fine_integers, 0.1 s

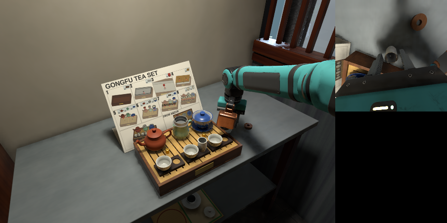R 626 -122 847, 0 0 -100, -73 -69 0, 47. Camera 76 397 1425, 76 -32 -57, -42 -90 -6
62565,-12246,84742,-28822,12422,-3,4676

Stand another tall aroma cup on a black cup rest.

62565,-12230,83421,-28818,12417,-7,4676
